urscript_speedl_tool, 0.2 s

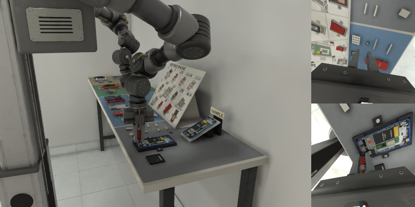R -65 387 815, 0 100 0, 98 0 21, 15. L -95 297 1141, 32 94 15, -90 35 -26, 22. Base. Camera 430, 0 29 96, 100 0 0

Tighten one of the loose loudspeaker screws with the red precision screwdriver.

speedl(in_tool([0.002, 0.000, 0.003, 0.00, 0.00, 0.00]), a=5) # right
rq_move(254) # right
speedl(in_tool([0.000, 0.000, 0.000, 0.00, 0.00, 0.00]), a=5) # left
rq_move(204) # left
set_base([0.000, 0.000, 0.00])
